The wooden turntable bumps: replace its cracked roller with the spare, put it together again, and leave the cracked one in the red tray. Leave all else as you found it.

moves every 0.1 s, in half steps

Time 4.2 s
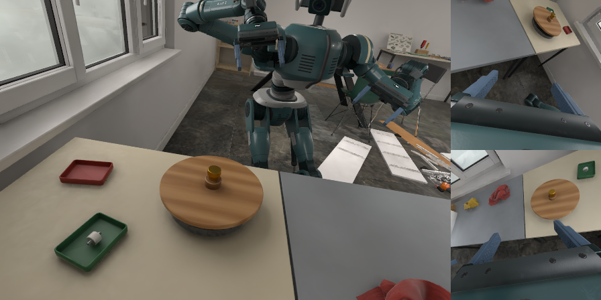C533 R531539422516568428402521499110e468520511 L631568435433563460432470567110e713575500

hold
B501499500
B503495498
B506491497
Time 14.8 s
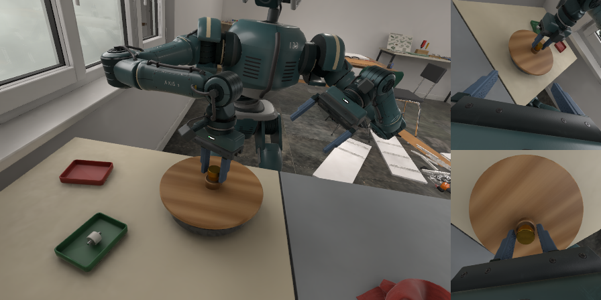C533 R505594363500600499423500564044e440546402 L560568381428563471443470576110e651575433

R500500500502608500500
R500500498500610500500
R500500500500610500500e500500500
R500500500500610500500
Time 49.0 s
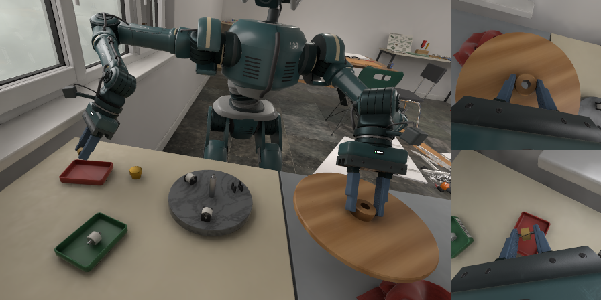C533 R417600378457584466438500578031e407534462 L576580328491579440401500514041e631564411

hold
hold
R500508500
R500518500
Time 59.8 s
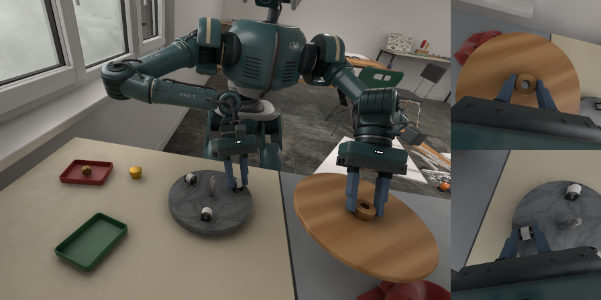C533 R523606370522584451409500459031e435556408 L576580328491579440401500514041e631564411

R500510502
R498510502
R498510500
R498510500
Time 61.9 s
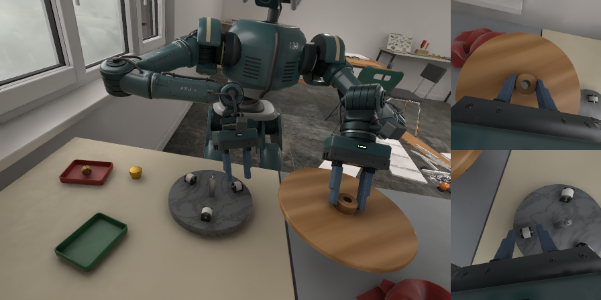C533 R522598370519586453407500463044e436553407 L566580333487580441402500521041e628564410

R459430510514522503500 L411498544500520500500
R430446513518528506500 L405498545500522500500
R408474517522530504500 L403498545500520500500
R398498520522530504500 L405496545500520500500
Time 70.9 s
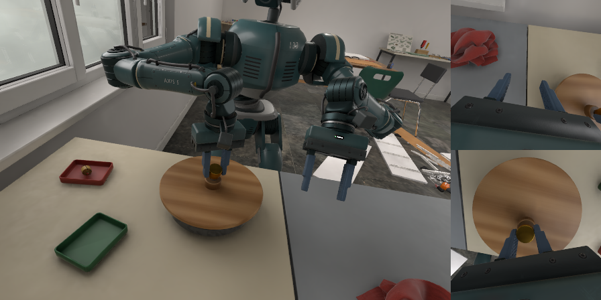C533 R505592363501600500407501464033e440546402 L557578337483579441404500528060e624563408

R498508502
hold
hold
hold
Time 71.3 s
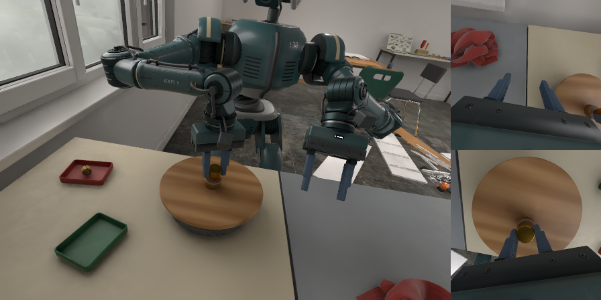C533 R505592363501600499407501464033e440546402 L557578337483579441404500528060e624563408

hold
hold
hold
R500506500
R502506498
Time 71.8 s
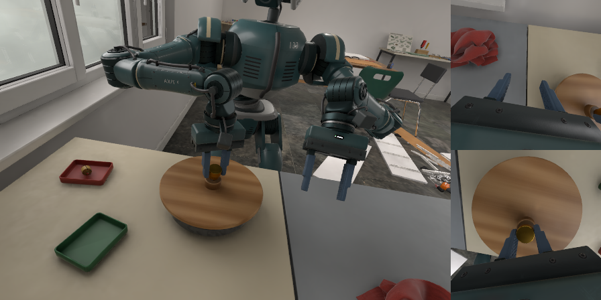C533 R505593363501600499407501464033e440546402 L557578337483579441404500528060e624563408

R500506498
R500506496
R498506496
R498508498
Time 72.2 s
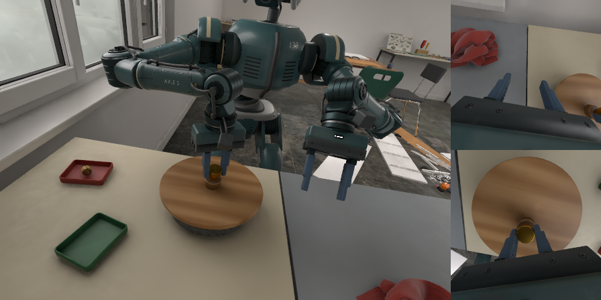C533 R505592363501600500407501464033e440546402 L557578337483579441404500528060e624563408

R496506498
hold
R494506499
hold
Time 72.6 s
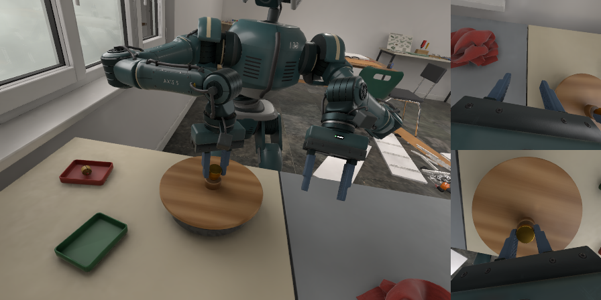C533 R505592363502600500407502463033e440546402 L557578337483579441404500528060e624563408

R496508502
R496508504
hold
R498504498
R498504496500500502500
R498506498
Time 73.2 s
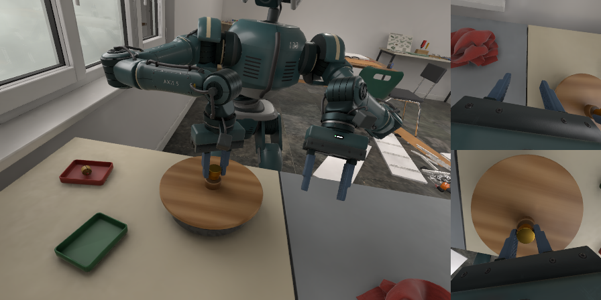C533 R505593363502600500407501463033e440546402 L557578337483579441404500528060e624563408

hold
R498508498
hold
R500508500502500500500
R500506500
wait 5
R500506502
R502508500
hold
R502506498
hold
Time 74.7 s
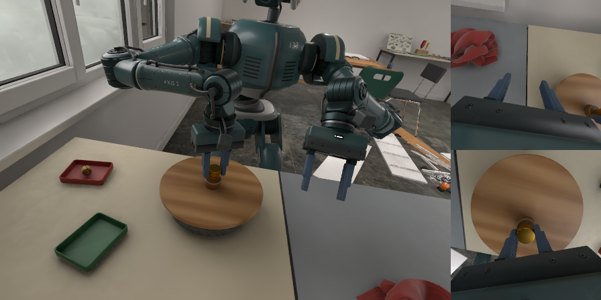C533 R505593363501600501407502463033e440546402 L557578337483579441404500528060e624563408

R500506498
R498506496
R498506498
hold
R496506498
R496506500
R496506502
R498506502
R498508504
hold
R500506504
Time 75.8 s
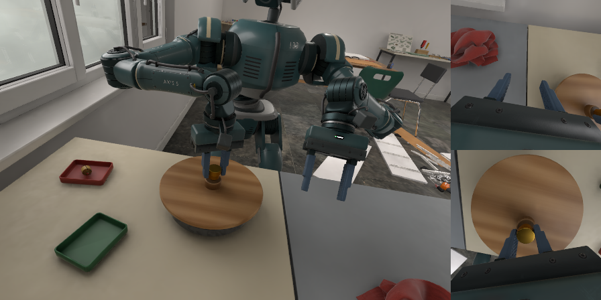C533 R505593363502600500407502463033e439546403 L557578337483579441404500528060e624563408

R501506506
R501508506
R504508504
hold
R506506503
hold
R506508501
R506506499
R506506497
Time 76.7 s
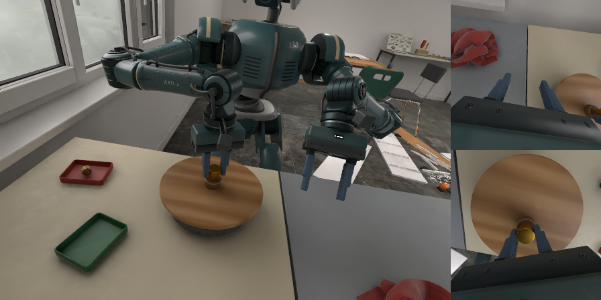C533 R505593363501600501407501464033e440547402 L557578337483579441404500528060e624563408

hold
R505506494
R503506492
hold
R500500498500500500500
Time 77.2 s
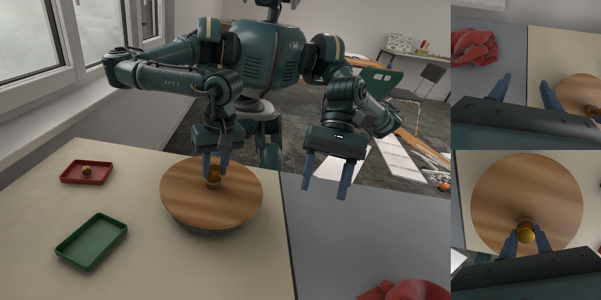C533 R505593363501600501407501463033e440547402 L557578337483579441404500528060e624563408

hold
hold
hold
hold
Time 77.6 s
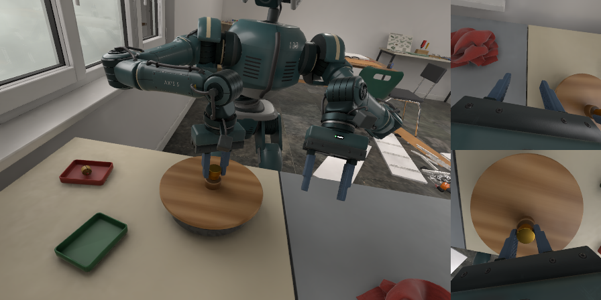C533 R505593363501600502407501463033e440547402 L557578337483579441404500528060e624563408

R500500498500520500500
R500500498500540500500
R500500498500558500500
R500500498500576500500
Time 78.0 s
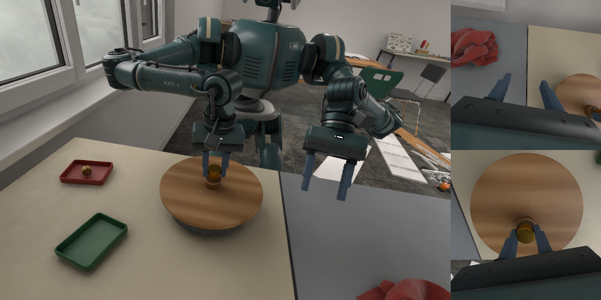C533 R505593363501600501400501497033e440547402 L557578337483579441404500528060e624563408

R500500498500592500500
R500500498500602500500
R500500498500608500500e500500500
R500502498500610500500
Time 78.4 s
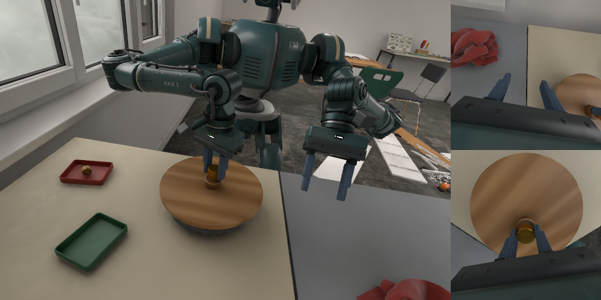C533 R505593363502600500427501568033e440548402 L557578337483579441404500528060e624563408

R500502498500608500500
R500502498500608500500
R498502498500606500500
R498502498500608500500e504504498
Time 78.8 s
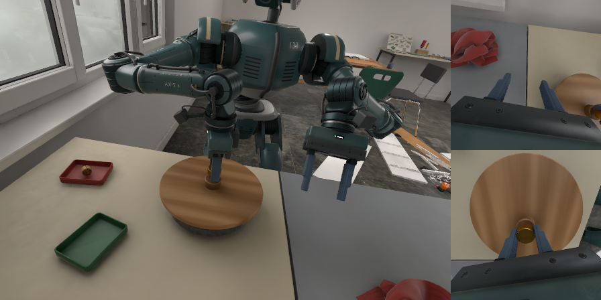C533 R505593363501600498499502600033e440549403 L557578337483579441404500528060e624563408

R498502498500610500500
R498502498500608500500
R498502498500608500500e502502498
R498502498500608500500
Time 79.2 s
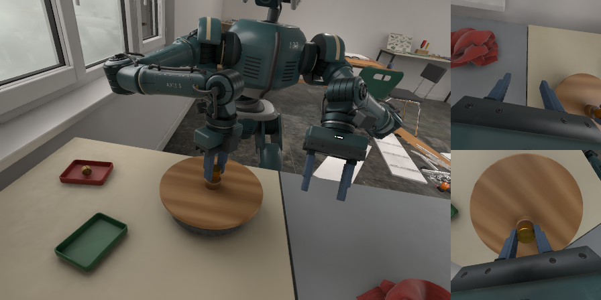C533 R505593363500600498566502575033e441550402 L557579337483579441404500528060e624563408

R498502498500606500500
R498502498500608500500
R498502500500608500500
R498502500500608498500e502504500
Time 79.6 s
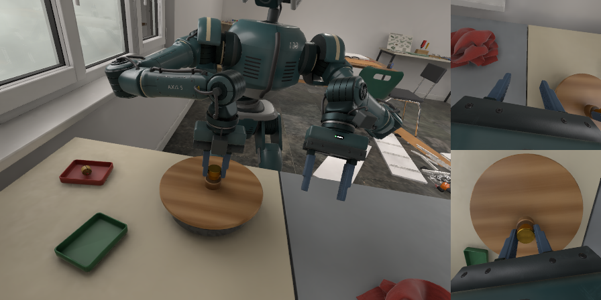C533 R505593363498600499600502493033e442552402 L557578337483579441404500528060e624563408

R498502500500608498500
R498502500500608498500
R500502500500608498500
R500502500500604500500e498496500
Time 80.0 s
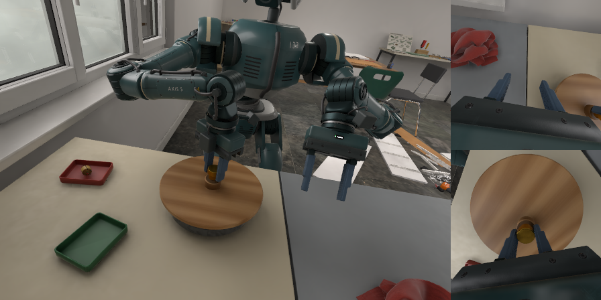C533 R505593363498600501563502422033e443554402 L557578337483579441404500528060e624563408

R500502500500592500500e494484499
R500502500500574500511
R500502500500542500500
R500502500500514500500
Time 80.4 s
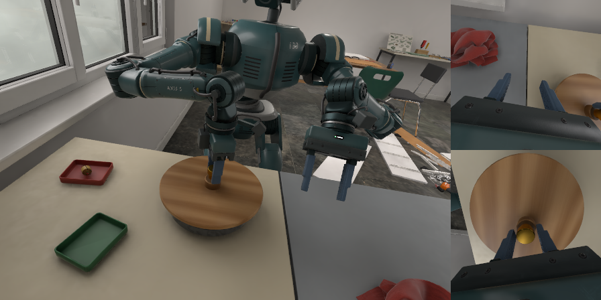C533 R505594363499600502524502403044e442552402 L557578337483579441404500528060e624563408

hold
R500500500500496500500
R500500500500470500500
R500500500500442500500
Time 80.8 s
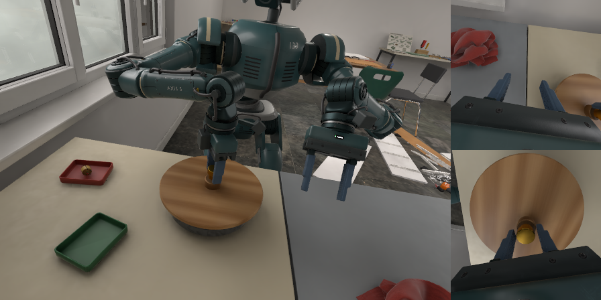C533 R505594363498600501538502408044e442552402 L557578337483579441404500528060e624563408

R500500498498420500500
R500500498500408500500e494486501
R500500500500402500500
R500500500500400500500
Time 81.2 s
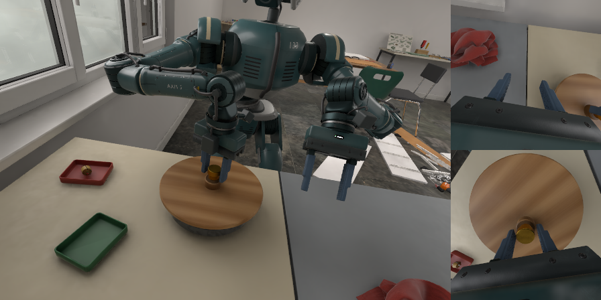C533 R505594363498600500589501454044e442550402 L557578337483579441404500528060e624563408

R500500500500398500500
R500498500500398500500
R500500500500398500500
R500500500500398500500
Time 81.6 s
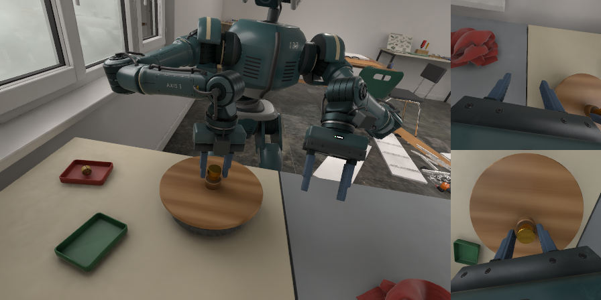C533 R505593363499600499598502520044e441550402 L557578337483579441404500528060e624563408

R500500498500398500500e498490500
R500500498500400500500
R500500500500400500500
R500500500500398500500
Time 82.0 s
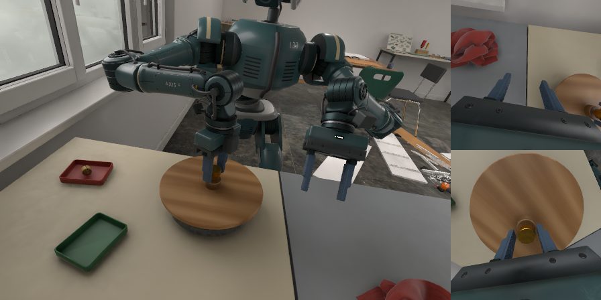C533 R505593363500600498548501588044e440548402 L557578337483579441404500528060e624563408

R500500500500398500500
R500500500500400500500e496492502
R502500500500398500500
R500500500500398500500
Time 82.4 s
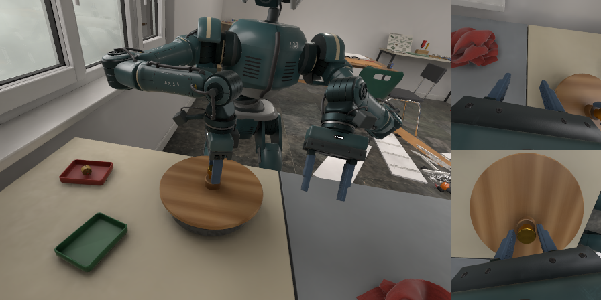C533 R505593363501600499473501596044e440547402 L557578337483579441404500528060e624563408

R500500500498398500500
R500500500498400500500
R500500502500400500500e498490500
R500500502500400500500
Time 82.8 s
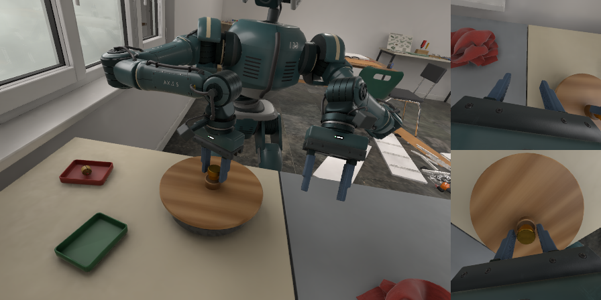C533 R505593363502600500414501551044e440546402 L557579337483579441404500528060e624563408

R500500500500398500500
R500500500500402500500
R500500500500412500500
R500500500500430500460
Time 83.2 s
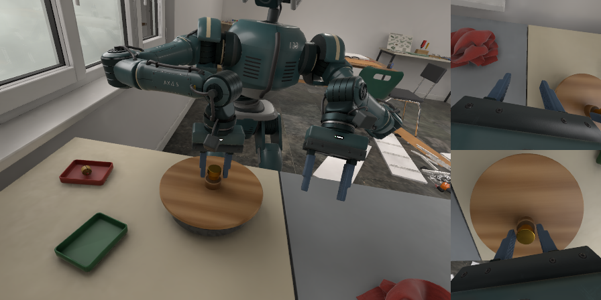C533 R505593363501600501401501484043e440546402 L557578337483579441404500528060e624563408

R500500500500458500460
R500500500500484500461
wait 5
R500502500
hold
hold
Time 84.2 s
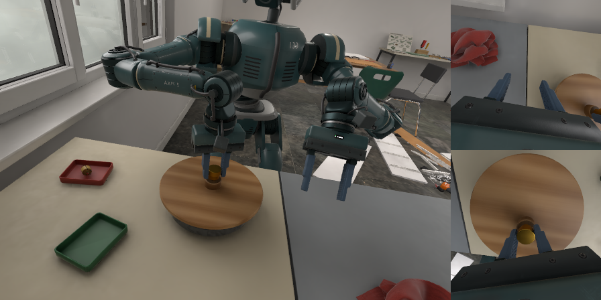C533 R505593363501600502404501471033e440546402 L557578337483579441404500528060e624563408

R500502500500530500500
R500502500500562500500e498498502
R500502500500582500500
R500502500500596500500
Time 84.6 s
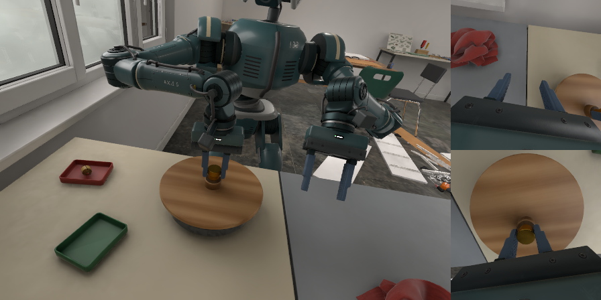C533 R505593363502600501401501511033e440546402 L557578337483579441404500528060e624563408

R500502500500602500500
R500502500500604500500e500500500
R500502500500602500500
R500502500500602500500
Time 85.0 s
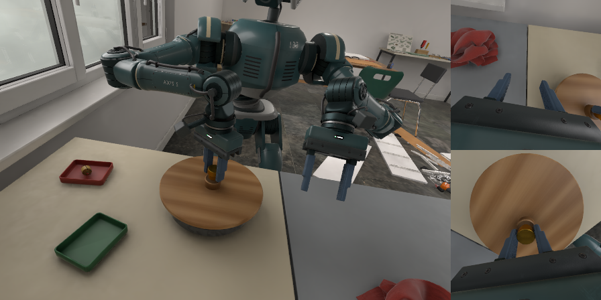C533 R505594363502600499437502577033e439547403 L557579337483579441404500528060e624563408

R500502500500604500500
R500502498500602500500
R500502498500604500500e502500498
R500502498500604500500
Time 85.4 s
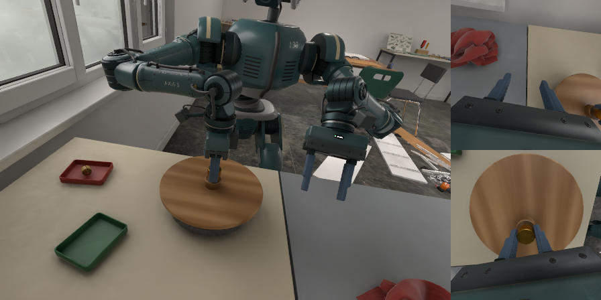C533 R505594363501600498510502599033e440547403 L557578337483579441404500528060e624563408

R500502498500604500500
R500502498500604500500
R500502498500604500500
R500502498500604498500e500502500
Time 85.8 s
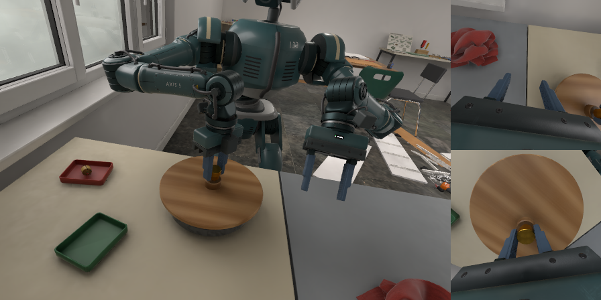C533 R505594363499600498578502563033e441549402 L557578337483579441404500528060e624563408

R498502498500604498500
R498502498500604500500
R498502498500604500500
R498502498500604498500
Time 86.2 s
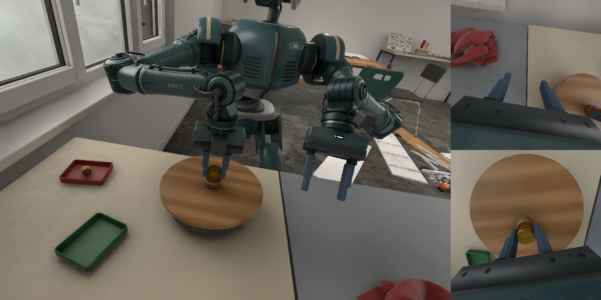C533 R505594363498600499600502500033e441550402 L557578337483579441404500528060e624563408

R498502498500604498500
R498502498500602500500e500502500
R498502498500604500500
R498502498500602500500
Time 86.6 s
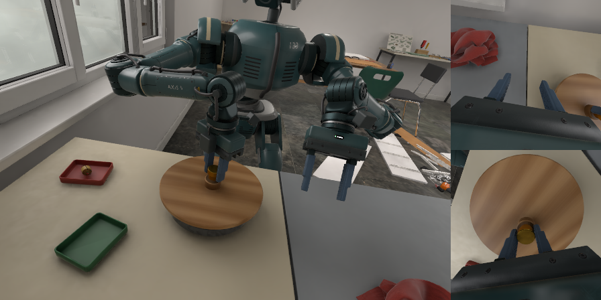C533 R505594363498600501571502429033e442551402 L557578337483579441404500528060e624563408

R496502498500590500500
R496502500500572500511
R496502500500542500500
hold
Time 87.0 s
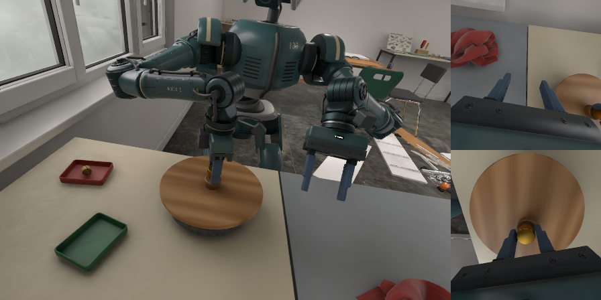C533 R505594363499600502515502401042e442553402 L557578337483579441404500528060e624563408

hold
R502500500500494500500
R500500500500470500500
R500500500500442500500
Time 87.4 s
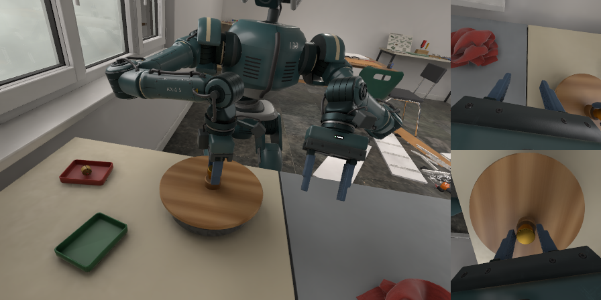C533 R505594363499600502524502403044e442553402 L557578337483579441404500528060e624563408

R500500498498418500500e498490500
R500500498498404500500
R500500500500400500500
R500500500500396500500
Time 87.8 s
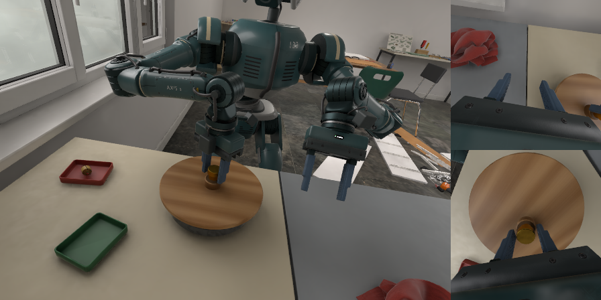C533 R505594363498600500580501440044e442551402 L557578337483579441404500528060e624563408

R500500500500396500500e496486500
R500500500500396500500
R500500500500398500500
R500500500500396500500
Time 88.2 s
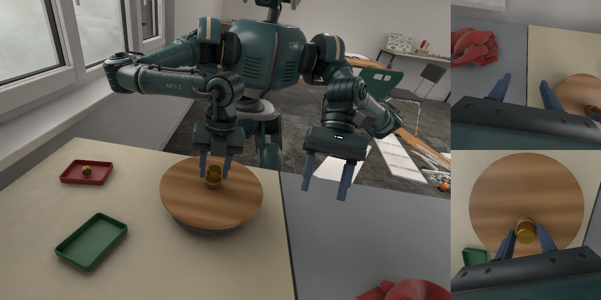C533 R505594363499600499600501505044e441549402 L557579337483579441404500528060e624563408

R500500500500396500500
R500500500500398500500
R500500500500396500500
R500500500498398500500e498488500
